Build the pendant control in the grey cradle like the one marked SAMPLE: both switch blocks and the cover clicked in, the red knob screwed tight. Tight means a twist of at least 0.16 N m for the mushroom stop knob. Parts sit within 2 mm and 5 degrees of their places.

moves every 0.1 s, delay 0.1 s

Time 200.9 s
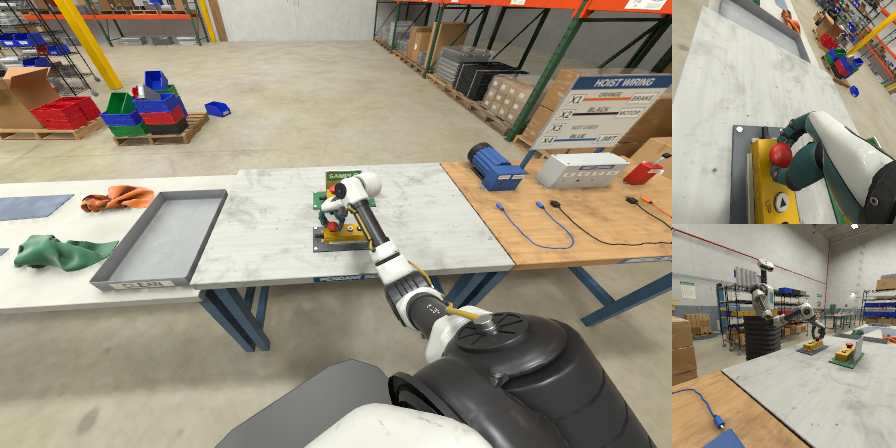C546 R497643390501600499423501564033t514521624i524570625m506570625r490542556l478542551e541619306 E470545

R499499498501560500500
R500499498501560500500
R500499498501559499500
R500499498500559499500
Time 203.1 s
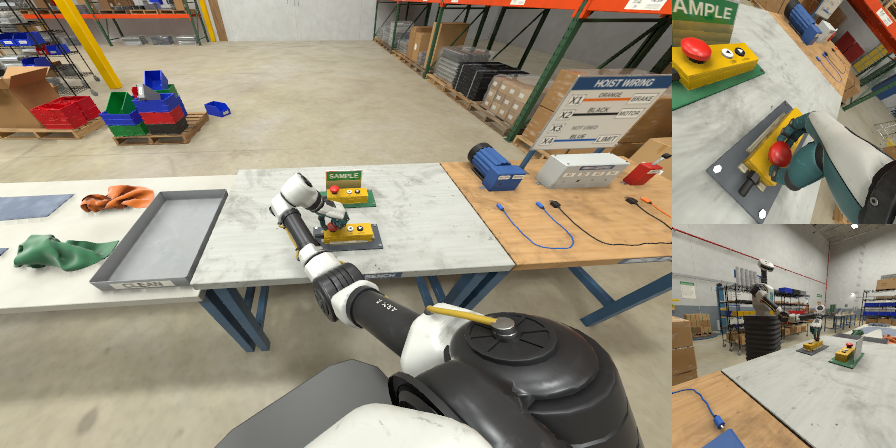C546 R498643390501600499593500537037t516520624i524572625m506572625r490542556l478542551e504609307 E470545

R500498499501451500500t499497500i500504500m500505500r500499504l500499503
R500498499501451500500m500502500r500499507l500498506
R499498499501457500500l500499504
R499497499500467500500r500500504
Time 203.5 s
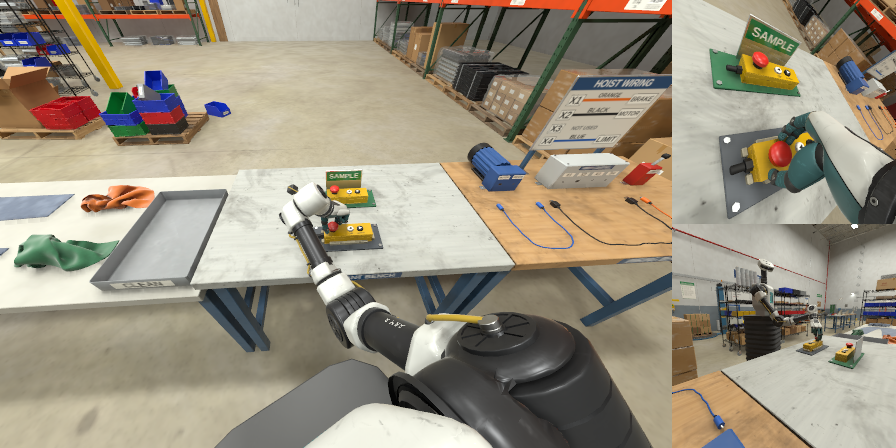C546 R498643391500600500555500583047t515516624i524578625m506578626r491541561l478540554e512619298 E470545

R499498499500481500500l500500502
R499498499500492500500r500500502
hold
R500498498l501500501
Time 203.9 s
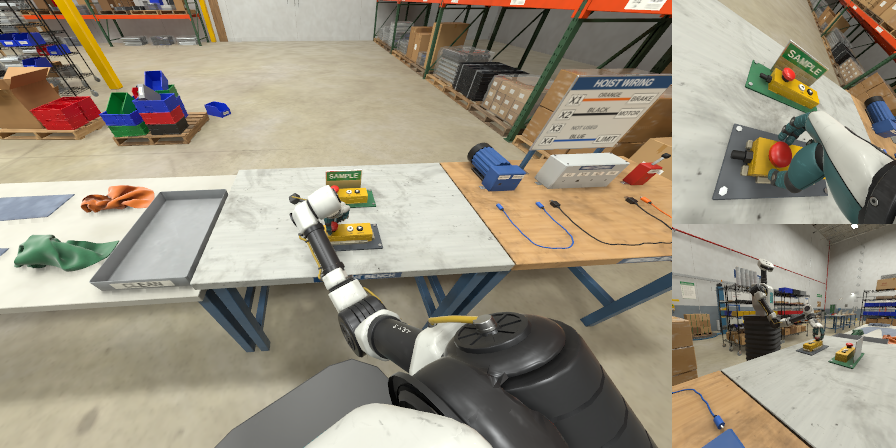C546 R498643391500600500527500596047t515516624i524578625m506578626r491541565l478539558e517622296 E470545

Rl501499501
Rt500505500i500495500m500495500
Rl500500501
Rt500505500i500495500m500494500
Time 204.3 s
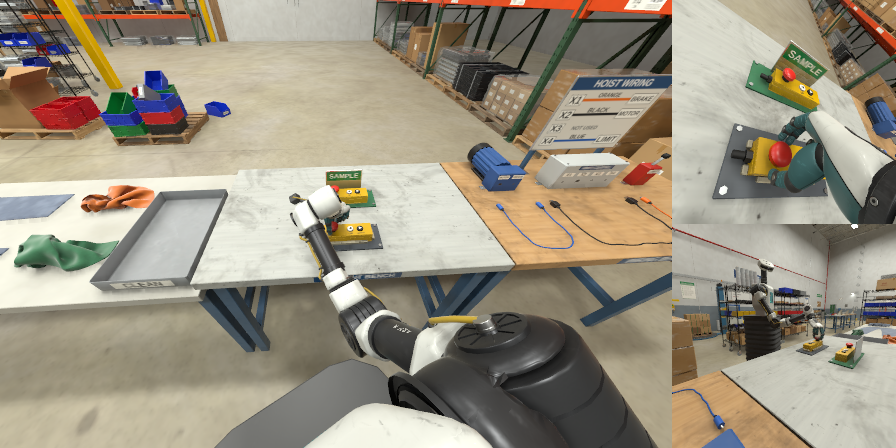C546 R498643391500600500527500596042t515518624i524575625m506575626r491541566l479539559e517622296 E470545

Rt500504500i500495500m500494500
Rt500504500i500495500m500497500
Rt499500500i500499500m500499499
Rt500504499i499499499m500497498r500500499l500500499
Rm500497499r499500497l500500497
Rt500505499i500497499m500496499
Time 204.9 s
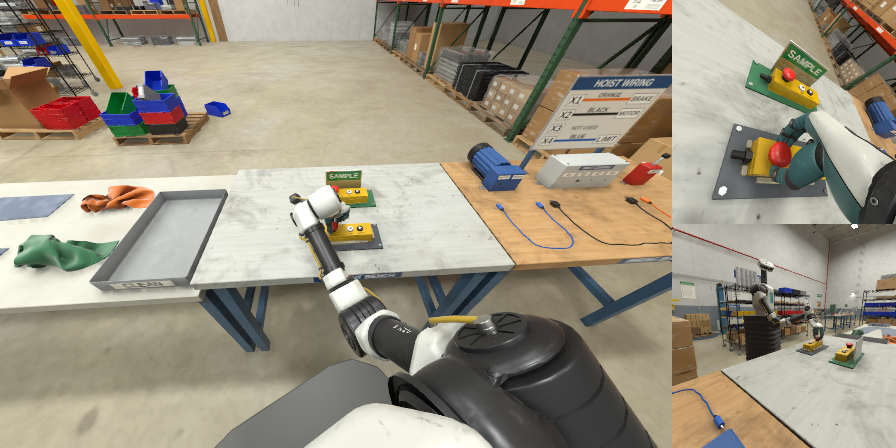C546 R498643390500600500527500596035t515521624i524572625m506572625r491541565l479539559e517622296 E470545

R500499499500501500500i500497500r500500497
R500500499500507500500l501501498
R500500499500516500500
R499500499500528500500
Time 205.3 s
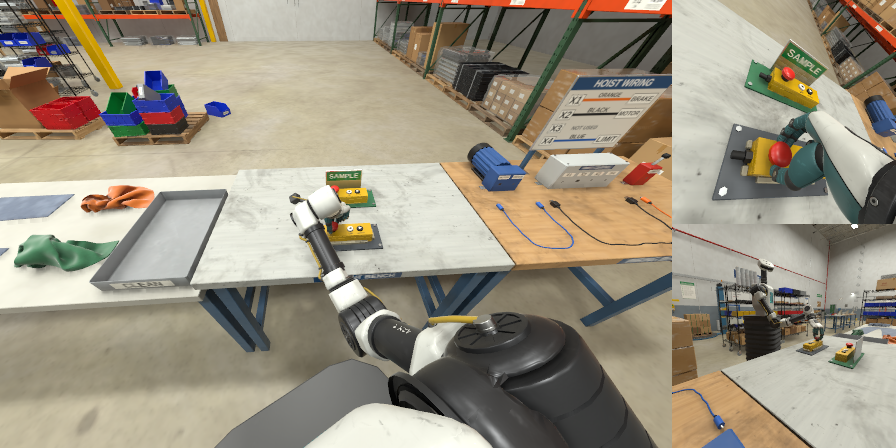C546 R498643391500600500529500596034t515521624i524571625m506571625r490540562l479539557e517622297 E470545

R500500499500540500500
R500499499500545500500
R500499499500539499500
R500499499500530499500
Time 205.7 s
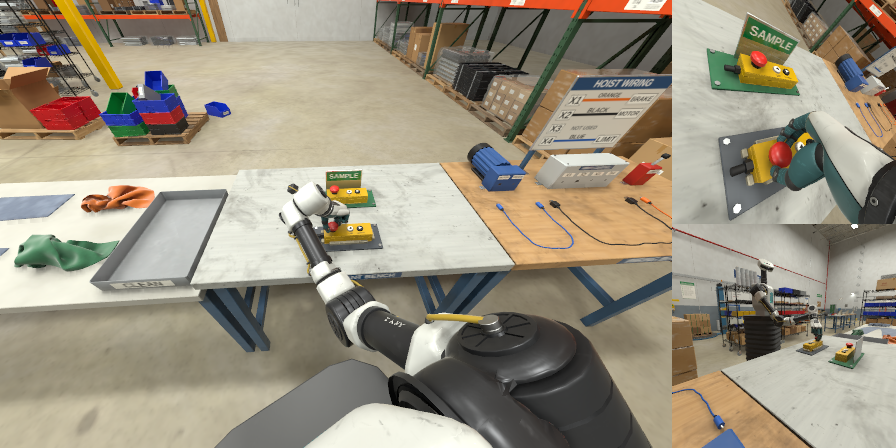C546 R498643391499600500574501568034t514521624i524570625m506571625r490541562l479540556e508615303 E470545

R500499498500522499500t503505500m500497500r500501499
R500499498500518500500
R500499498500516500500
R500499499500516500500
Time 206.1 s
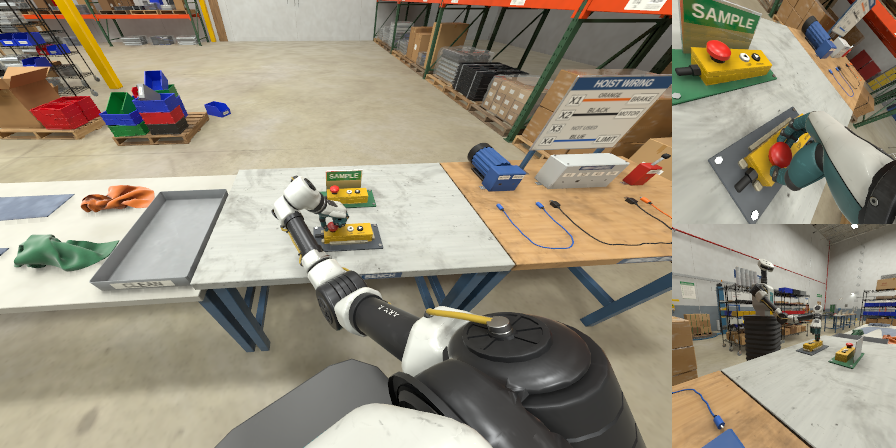C546 R498643391500600500589500545034t515521625i524570625m507571626r490541561l479540555e505611306 E470545

R500499499500516500500
R500499499500516500500
R500499499500515500500
R500498499500515500500
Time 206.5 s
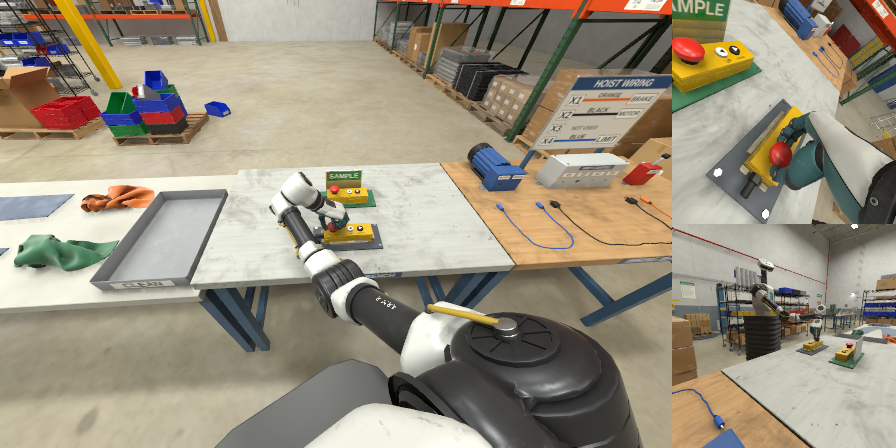C546 R498643391500600500597500523034t515521625i524570625m507571626r490541561l479540555e503604311 E470545

R500498498500516500500
R500498498500513500500
hold
hold
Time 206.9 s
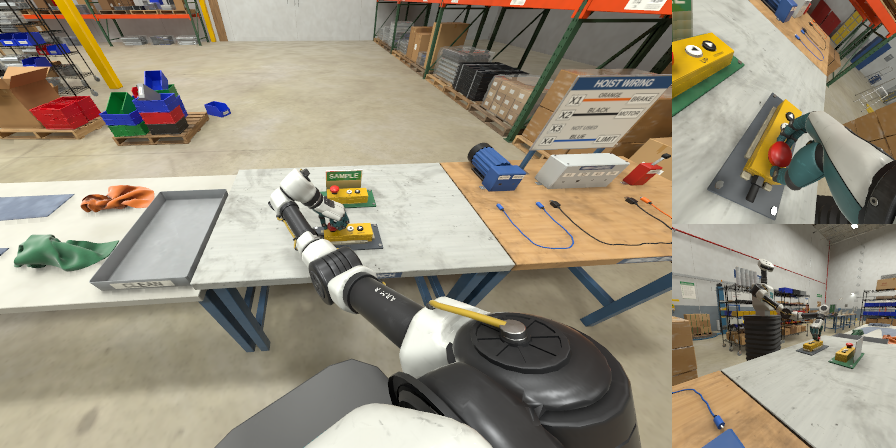C546 R498643390500600500600500506034t514521625i524571625m507570626r490541561l479540555e502600314 E470545

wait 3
R500498500
hold
hold
R500498500
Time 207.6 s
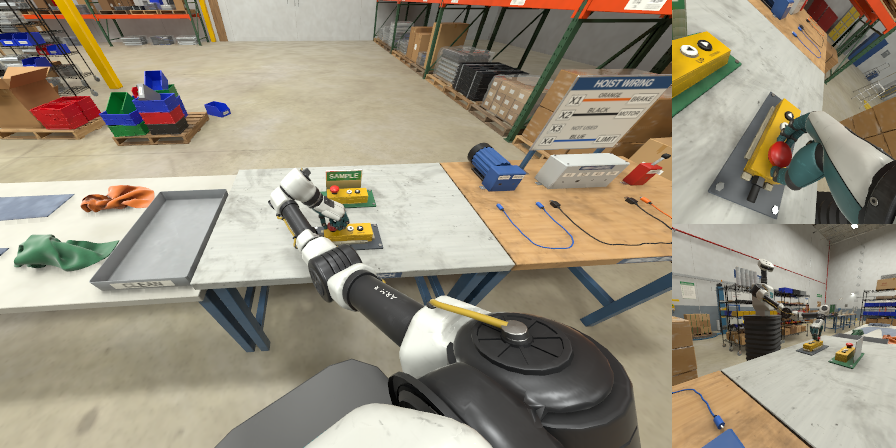C546 R498643391500600500600500505034t514521625i524571625m507570626r490541561l479540555e501600314 E470545

hold
hold
hold
Rt502503500i500499500m500499500
R499498499501498500500t501500500i500500501m500499500
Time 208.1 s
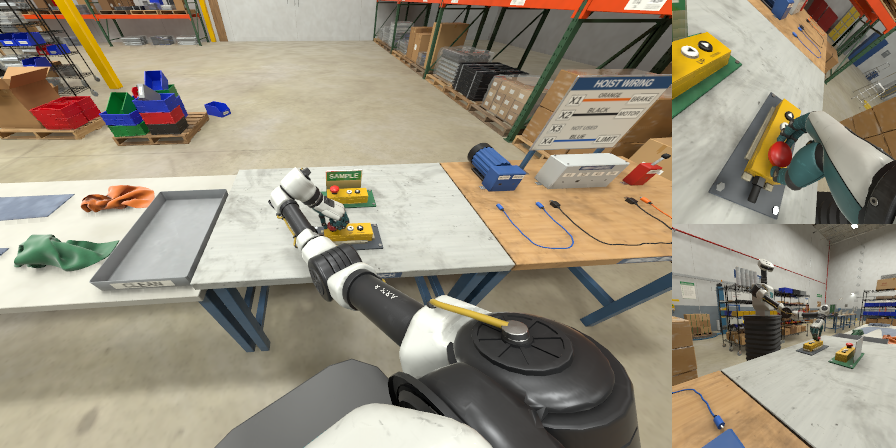C546 R498643391500600500600500505034t514521625i524571625m507570626r490541561l479540555e501599315 E470545

R499498499501488500500t500498500i500502500m500502500
R499498498500477500500t500496500i500504500m500505500
R500498498500470500500t501494500i500506500m500508500r500500501l500500501
R500497498500470499500t501496500i500505500r500500502l500500502
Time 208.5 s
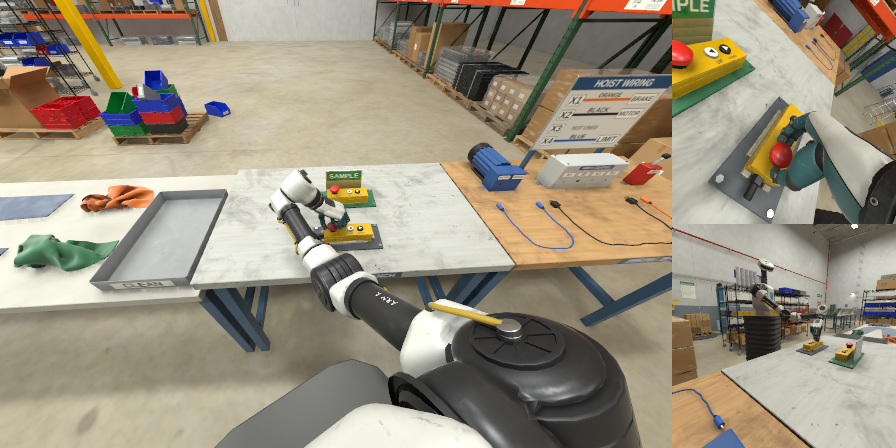C546 R498643391500600500596500529043t513517625i524575626m507575626r491541561l479540556e504606309 E470545

R500498498500480499500t501499500m500503500l500499503
R499498498500491500500m500500499r499500502
Rr499500502
Rl500500501
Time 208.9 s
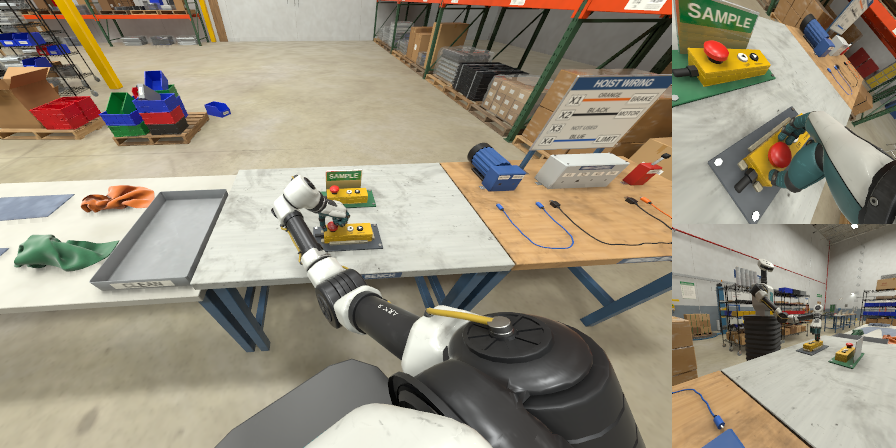C546 R498643391500600500589500546047t514516625i524577626m507578625r490541564l479539558e505611306 E470545

Rr500500502l500500501
R500498499t501506500i500494500m500495501r500499502
hold
Rt501506500i500494500m500495500
Rt500501500i500493500m500494500
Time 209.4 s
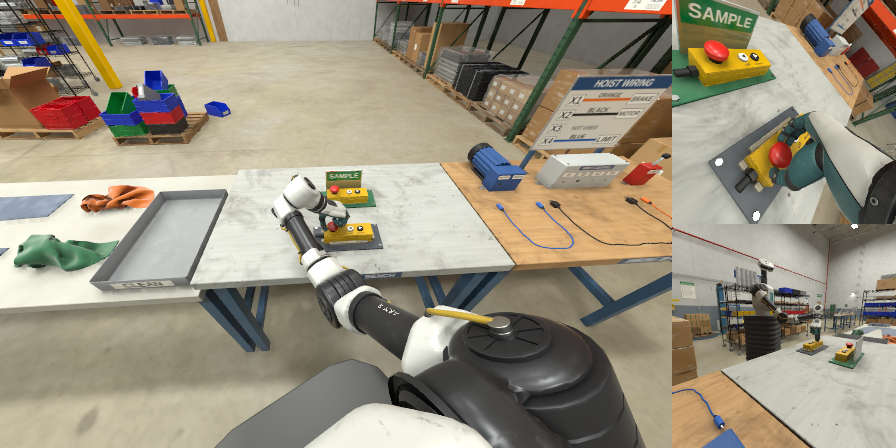C546 R498643391500600500589500546039t515520625i524573626m507574626r490540566l478539559e505611306 E470545

Ri500494500m500494500
Ri500499500m500497500
Rt501511498i499496499m500498499r500500499
Rt501519496i499493498m499495497r500500497l501500497
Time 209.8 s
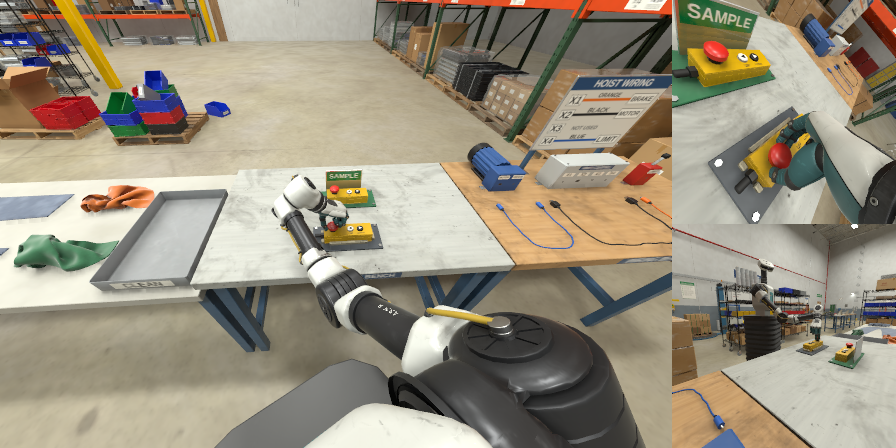C546 R498643391500600500589500546036t515519625i524570626m507570626r490540566l478539559e505611306 E470545

Rt502524494i498489497m499491496
Rr500500497
Ri498488497m500490497r500500497l501500498
R500499499501501500500l501500498
